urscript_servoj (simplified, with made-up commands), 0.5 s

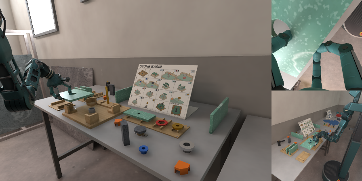R joints -48 13 113 -37 -92 -139, 414 245 105, 15 -1 -99, -98 11 -15, 36, tips 0 -63 151, 7 4 141, -7 4 141. Torso joints 690. Base. Camera -74 -698 383, 78 57 -26, 58 -81 -7
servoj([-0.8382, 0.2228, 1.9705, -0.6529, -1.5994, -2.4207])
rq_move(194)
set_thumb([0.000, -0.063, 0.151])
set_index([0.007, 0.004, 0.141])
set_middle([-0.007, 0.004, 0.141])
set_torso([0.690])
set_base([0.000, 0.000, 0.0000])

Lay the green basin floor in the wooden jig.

servoj([-0.5774, 0.0131, 2.2277, -0.5052, -1.5057, -2.6054])
rq_move(219)
set_thumb([0.000, 0.003, 0.127])
set_index([-0.016, -0.009, 0.120])
set_middle([0.017, -0.010, 0.120])
set_base([0.000, 0.000, 0.0001])
